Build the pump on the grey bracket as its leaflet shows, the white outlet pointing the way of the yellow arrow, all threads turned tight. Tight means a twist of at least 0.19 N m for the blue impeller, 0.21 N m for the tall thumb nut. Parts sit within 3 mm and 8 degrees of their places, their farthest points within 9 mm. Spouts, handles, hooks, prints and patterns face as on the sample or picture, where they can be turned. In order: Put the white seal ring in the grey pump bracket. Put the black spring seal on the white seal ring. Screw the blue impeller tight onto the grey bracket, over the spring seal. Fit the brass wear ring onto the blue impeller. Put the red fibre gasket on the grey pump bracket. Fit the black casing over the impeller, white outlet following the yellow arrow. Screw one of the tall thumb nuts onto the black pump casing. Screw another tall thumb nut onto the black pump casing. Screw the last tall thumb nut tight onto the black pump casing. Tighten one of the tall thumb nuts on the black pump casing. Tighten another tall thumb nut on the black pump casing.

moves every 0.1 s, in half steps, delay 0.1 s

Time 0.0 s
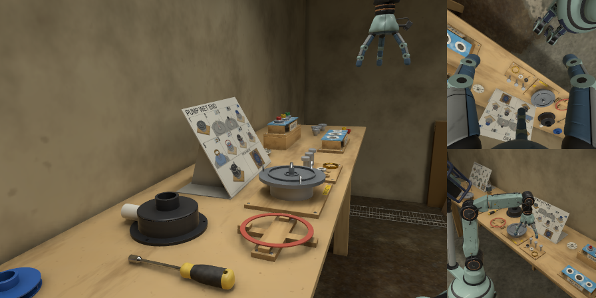C513 R631500539500600500466500406142t500418647i571541647m429541647e674448464

hold
B501501500
B503504499
B506508498
B509513498
B512517497
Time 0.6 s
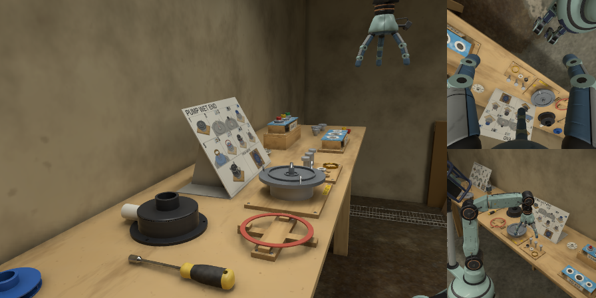C513 R630500539500600500466500406142t500418647i571541647m429541647e672448463

B514521497
B517524496
B519527495
B521530495
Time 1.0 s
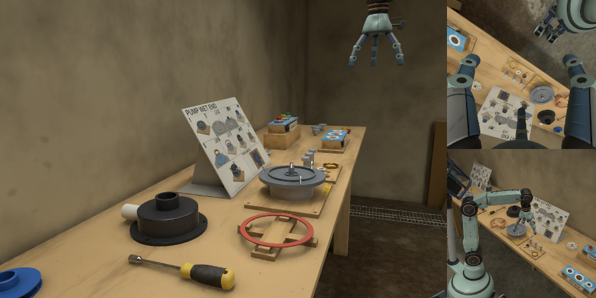C513 R621500532500600500465500406142t500418647i571541647m429541647e663448457

B523532495
B525534494
B526536493
B526537494
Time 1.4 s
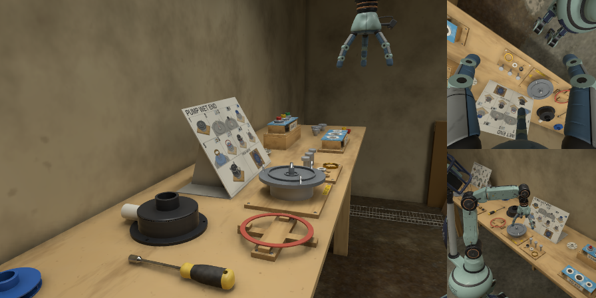C513 R608500524500600500463500407142t500418647i571541647m429541647e649448448

B526538494
B527538494
B527537493
B526536493
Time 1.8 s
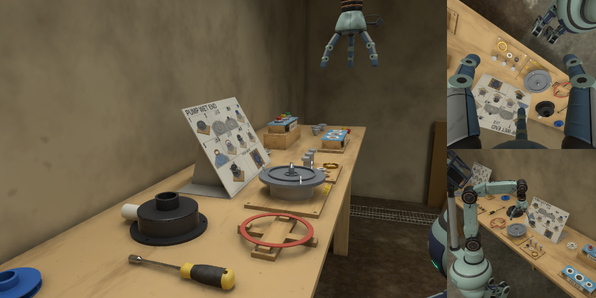C513 R593500514500600500461500408142t500418647i571541647m429541647e632448437

B526536494
B525535494
B523533494
B521530495
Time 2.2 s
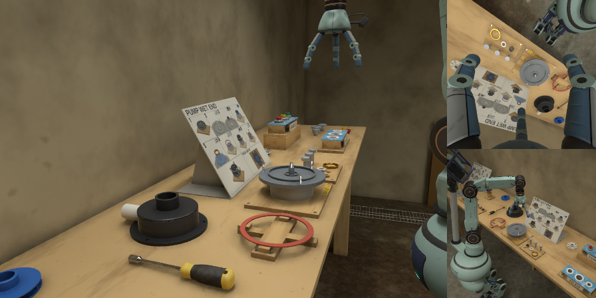C513 R578500505500600500460500409142t500418647i571541647m429541647e616448427

B519527496
B516523496
B514520496
B511516497
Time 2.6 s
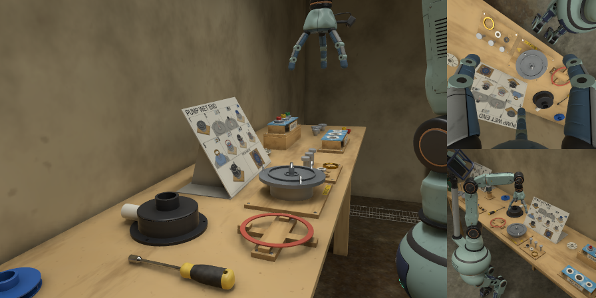C513 R566500498500600500458500409142t500418647i571541647m429541647e603448420

B509512498
B506508499
hold
hold
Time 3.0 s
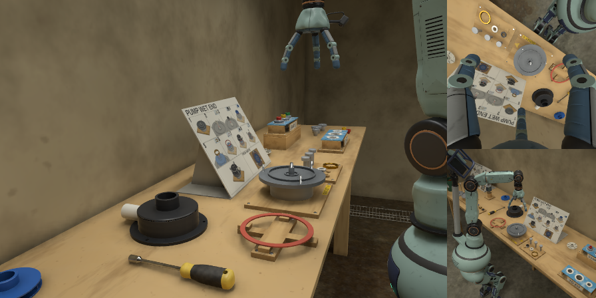C513 R560500495501600500458500409142t500418647i571541647m429541647e597448417

hold
hold
hold
hold
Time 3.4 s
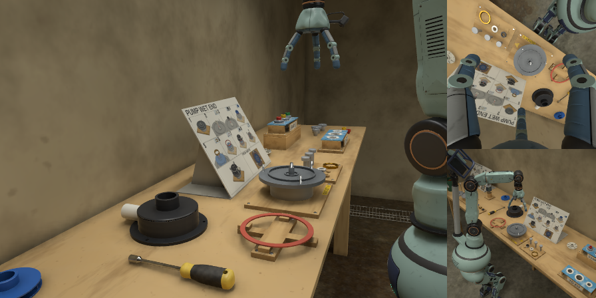C513 R561500495500600500458500409142t500418647i571541647m429541647e597448417

hold
R505514509500506500500t500502500i498499500m502499500
R510528519500516500500t500512500i490494500m510494500
R515548532500526500500i490494500m510494500
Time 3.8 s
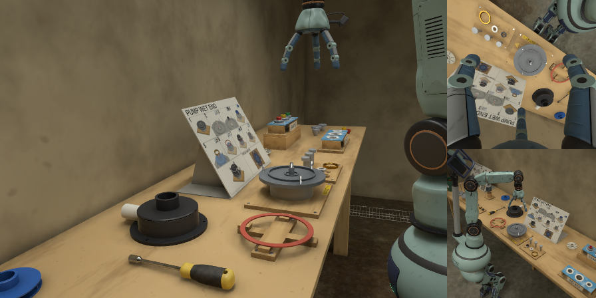C513 R561501495500600500456500410142t500419647i570540647m430540647e597448417

R522564541500534500500t500510499i491495499m509495499
R526576547500540500500t500507499i491495499m509495499
R527580550500544500500t500506500i490495500m510495500
R527582552502544501500t500505500i489494500m511494500
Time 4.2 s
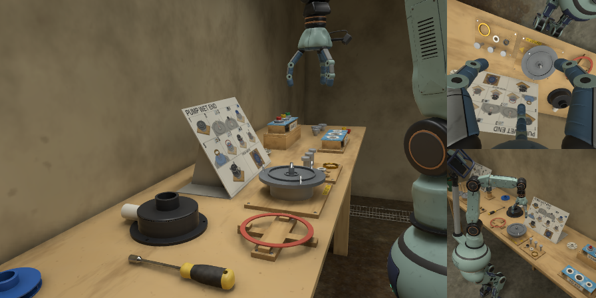C513 R565512502500600499439500421120t500432646i559534647m441534647e595449422

R529582552503544499500t500506500i489494500m511494500
R529580552501544498500t500507500i490494500m510494500
R527580552500544500500t500508500i490494500m510494500
R527582552502544501500t500509500i490494500m510494500
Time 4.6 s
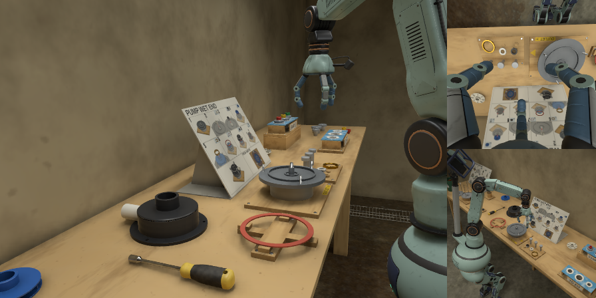C513 R571532515500600499414500449092t500440646i544526647m456526647e592451433

R527580550503542499500t500509500i490494500m510494500
R528582548503542499500t500509500i490494500m510494500
R525584546502542501500t500512500i491495500m509495500
R519584538500538500500t500512500i496497500m504497500
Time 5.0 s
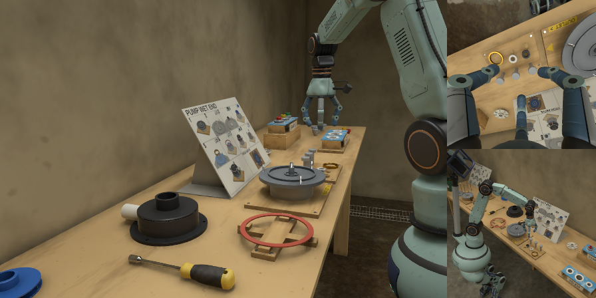C513 R577550526500600500402500479067t500452646i533519647m467519647e590455446

R514580525500532500500t500512500i497498500m503498500
R508562512502518501500t500502500i496498499m504498499
R503544503t500511497i483490494m517490494
R500522500t500504499i496498499m504498499
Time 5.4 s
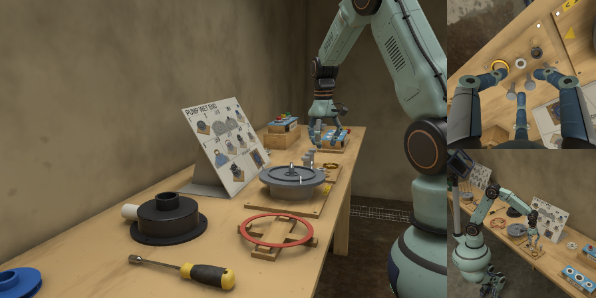C513 R581567532500600499400500502049t500465647i527516646m473516646e589460457

Rt500515496i486492494m514492494
Rt500499502i509505503m491505503
Rt500497502i509505503m491505503
hold
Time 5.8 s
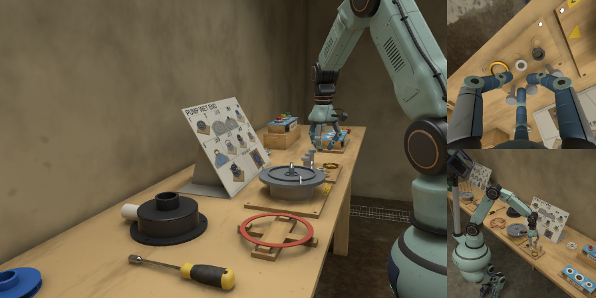C513 R581570532500600500400500502026t500475644i516509643m484509643e589461458

hold
hold
hold
R502518501t500503499i496498499m504498499
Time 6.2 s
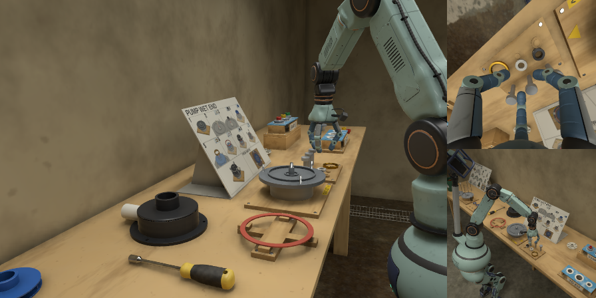C513 R581570532500600500400500502045t500469647i527515646m473515646e589461458

R501538503t500513496i484491494m516491494
R501556503t500506499i493496498m507496498
R500566500t500514495i483490492m517490492
R500554500t500495502i507504503m493504503
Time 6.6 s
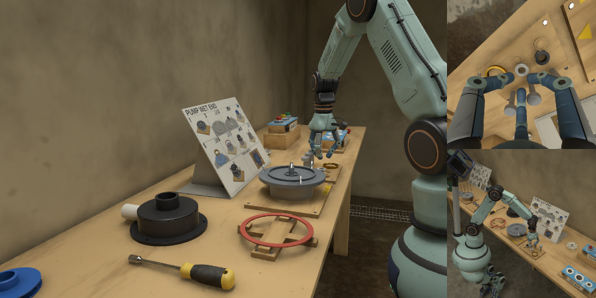C513 R581579532500600500400500502025t500478644i517510643m483510643e588463462

R500538500501500498500i509505504
R500526500
R500520500m495503502
R500512500
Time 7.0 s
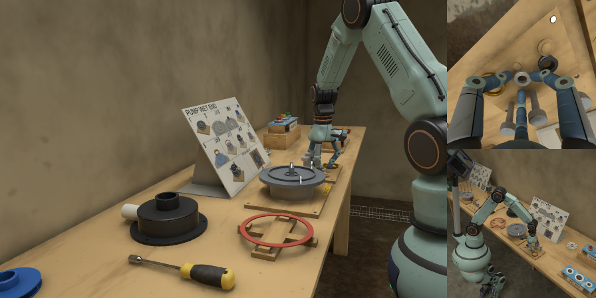C513 R581587532501600500400501502037t500473646i523513646m477513646e587466467

hold
hold
hold
hold
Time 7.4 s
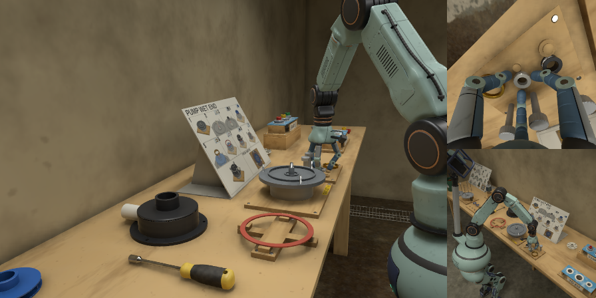C513 R581588532501600500400501502038t500473646i523514646m477514646e587467467

Ri502501500
hold
Ri502500501
hold
Rt500504500i497498500m504498500
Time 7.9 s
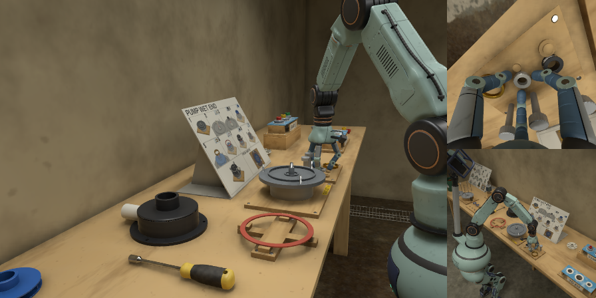C513 R581588532501600500400501502039t500473646i524514646m477514646e587467467

R500502500i496497500
Rt500504500i495497500m504498500
Rt500504500i496498500m504497500
Rt500504500i496497500m504498500
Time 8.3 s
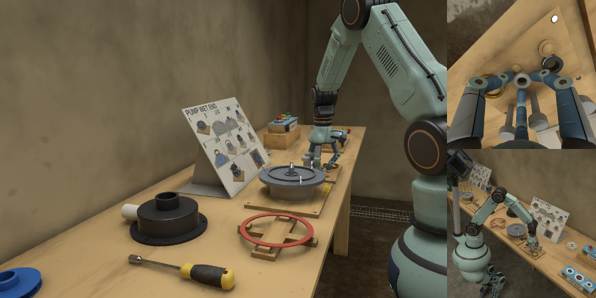C513 R581588532500600500400501502032t500477646i521512647m480512647e587467467

Rt500499500i499500500m504497500
R500504500t500502499i496498498m503498498
Rt500505498i492496497m506496497
Ri493496497m505497497
R502504501
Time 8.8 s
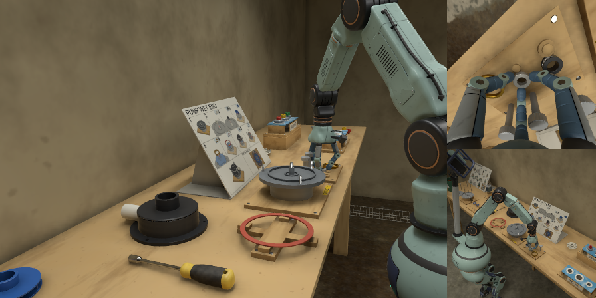C513 R581588532500600500400500502028t500478646i520512646m482510646e587467467

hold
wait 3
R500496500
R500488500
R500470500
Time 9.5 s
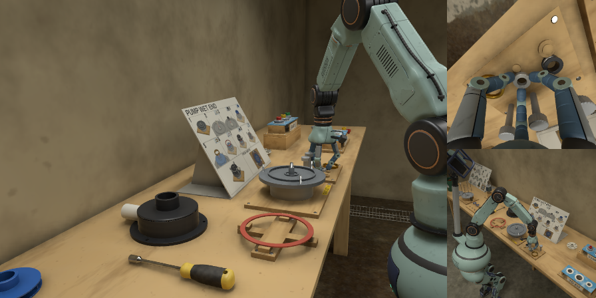C513 R581587532501600500400501502027t500478646i520511646m482510646e587467467

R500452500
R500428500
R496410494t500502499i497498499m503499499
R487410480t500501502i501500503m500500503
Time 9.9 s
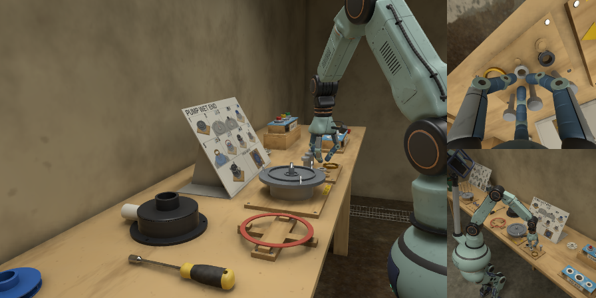C513 R581577532501600500400501502017t500482645i514508644m487508644e588463462

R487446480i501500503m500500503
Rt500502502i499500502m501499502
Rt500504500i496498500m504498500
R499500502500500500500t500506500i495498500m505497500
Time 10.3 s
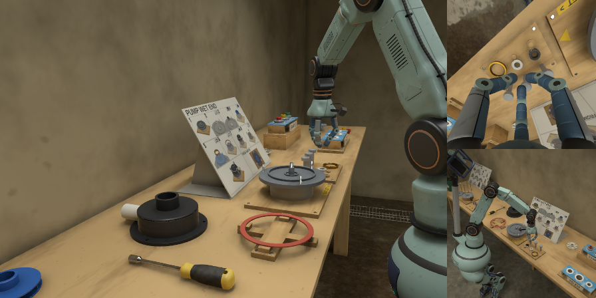C513 R579565529501600500400501502016t500484647i515508647m487508647e589459454

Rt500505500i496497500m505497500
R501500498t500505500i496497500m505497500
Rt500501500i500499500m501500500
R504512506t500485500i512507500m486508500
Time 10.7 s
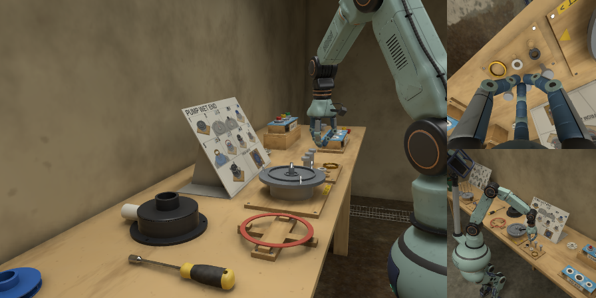C513 R579565529501600500400501502004t500490647i510505647m492504647e589459454

R509526510500498500500t500482500i514509500m484509500
R510544513
R510556513499498502500m493504500
R505562509
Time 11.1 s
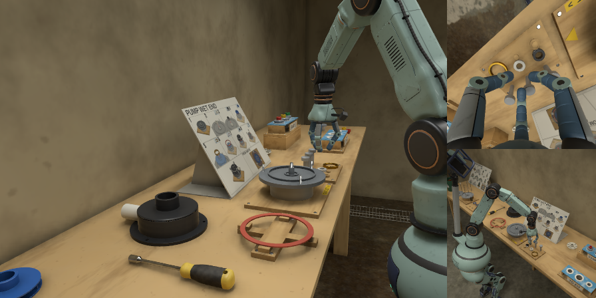C513 R580570530501600500400501501033t500474647i521512647m480512647e589461458

R503560503
R500552500
R501538498
R501528498
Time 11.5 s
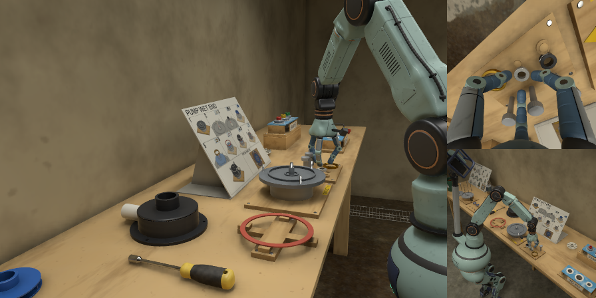C513 R581583532500600500400500501038t500473647i523514647m477513647e588465465

R500522500
R500516500
hold
hold
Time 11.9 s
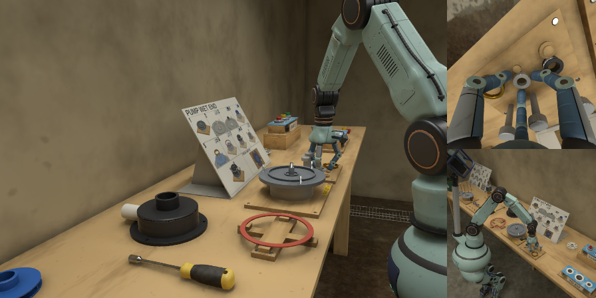C513 R581588531500600500400500501038t500473647i523514647m477513647e587467467

Rt500505500i496497500m505497500
hold
R500506500t500505500i496497500
Rt500505500i495497500m505497500
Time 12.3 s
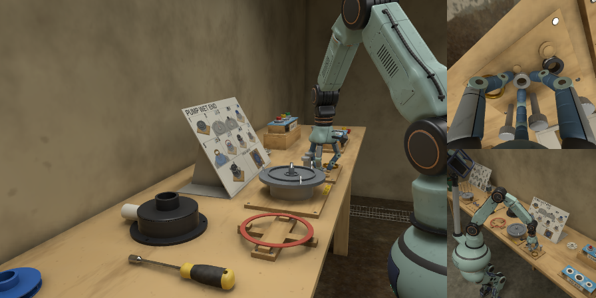C513 R581588531500600500400500501031t500476647i521512647m480512647e587467467

Rt500506500m502499500
Rt500502499i497499499m503498499
R498506499t500504498i494497497m507496497
hold
R500504500t500505498
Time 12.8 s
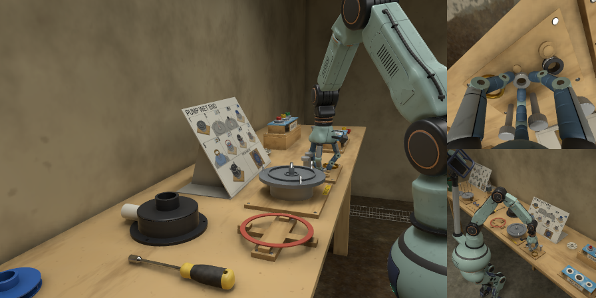C513 R581588531500600500400500501028t500478647i519511647m481511647e587467467

Rm506497497
hold
hold
R500498500
R500494500
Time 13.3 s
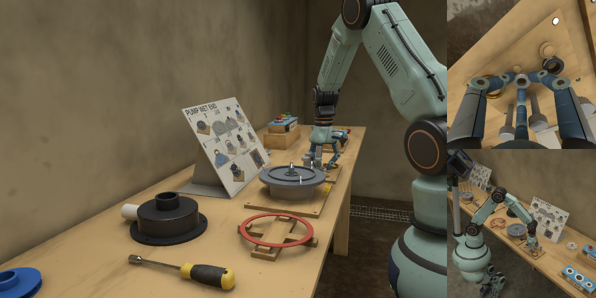C513 R581588531500600500400500501027t500478647i519511646m482511646e587467467

R500488500
R500484500
R500482500
R500482500
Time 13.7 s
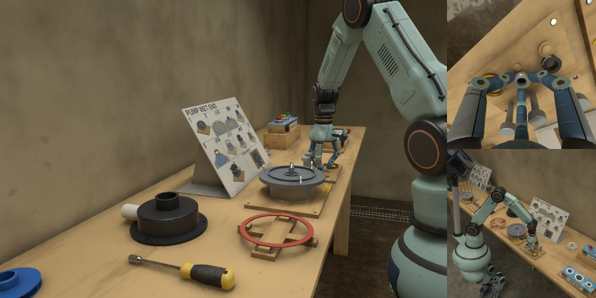C513 R581586531500600500400500500027t500478647i519511646m482511646e587466466

R500488500
hold
hold
R500482500
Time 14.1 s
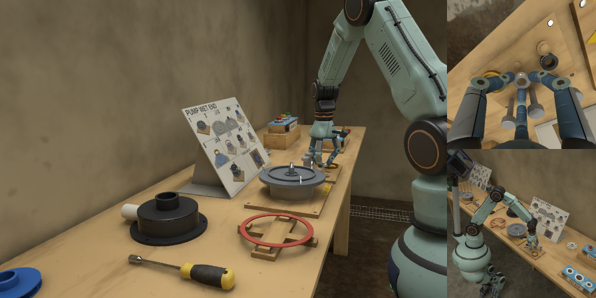C513 R581583531500600500400500500027t500478647i519511646m482511646e588465465

R500460500
R498434499
R497416497
R488414482
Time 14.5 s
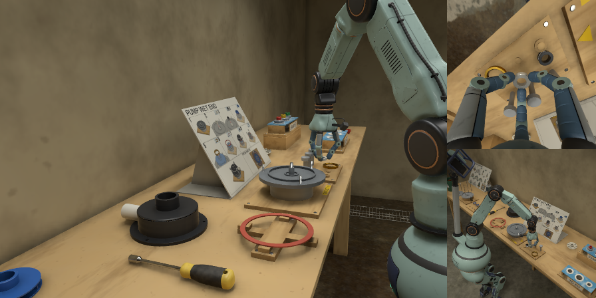C513 R581575532500600500400500500027t500478647i519511646m482511646e589462461

R475426464
R457454440
R444480424
R437494415
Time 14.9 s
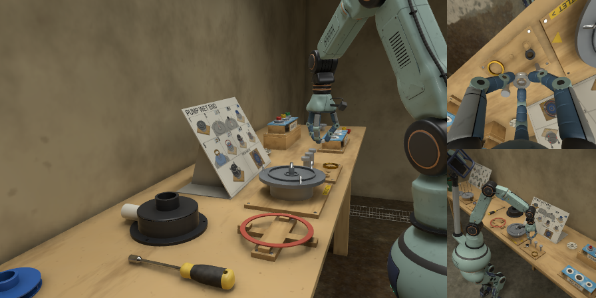C513 R576560524500600500400500501027t500478647i519511646m482511646e589456448

R435498414
R437500415
R438502413
R437502415
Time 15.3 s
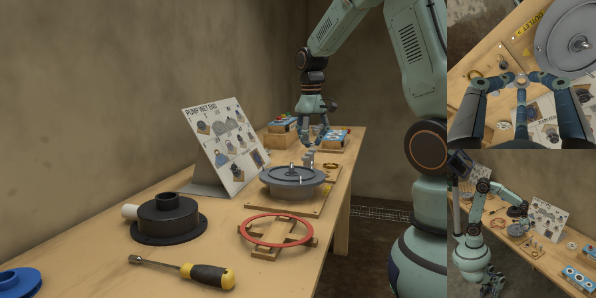C513 R562559505500600501400500501027t500478647i519511646m482511646e589452435

R437500415
R444502424
R452506436
R467512454
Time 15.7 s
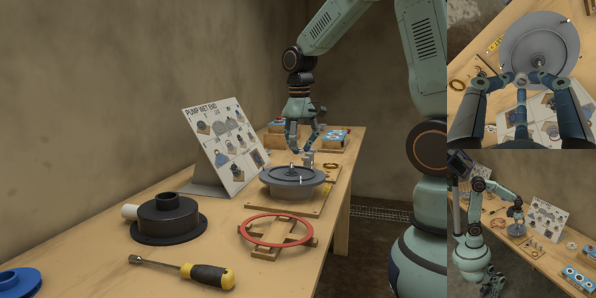C513 R549559487501600501400501501027t500478647i519511646m482511646e591450426

R480514475
R492510488
R497504497
hold
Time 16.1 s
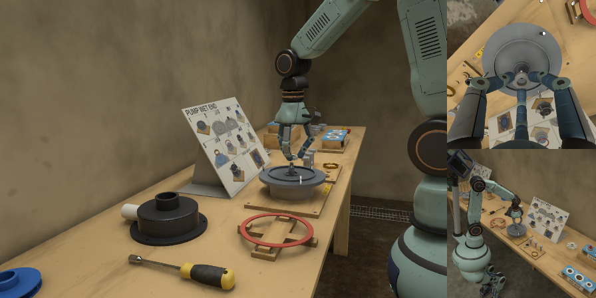C513 R544562480500600500400500501027t500478647i519511646m482511646e591450425

Rm505496498
hold
hold
hold
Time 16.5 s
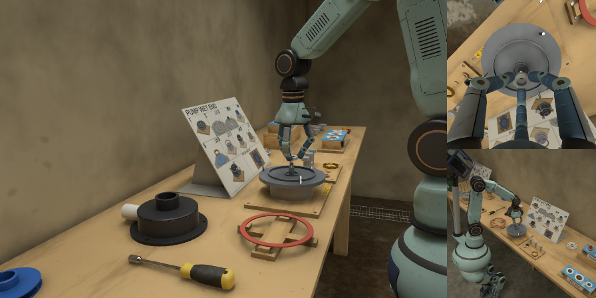C513 R544562480500600500400500500027t500478647i519511646m482511647e591450426

R499506502
R499514504
R499518504
R499518502
R500518500
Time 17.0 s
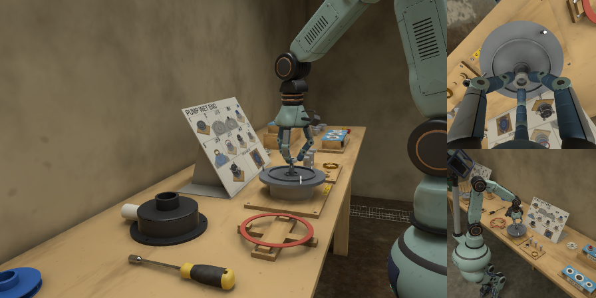C513 R544564481500600500400500500027t500478647i519511646m482511647e590450427

R500518500
R500514500
R500508500
R500506500
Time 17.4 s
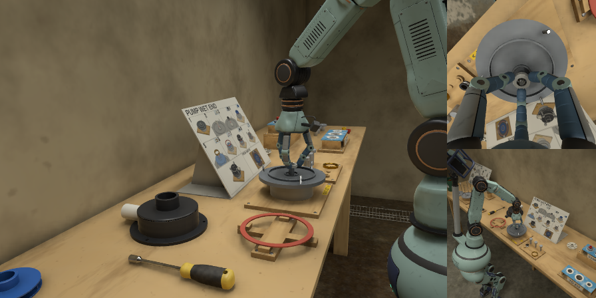C513 R544568481500600500400500500027t500478647i519511646m482511647e588451429

R500508500
hold
hold
R500506500498528499500t500506498i492496497m507496497
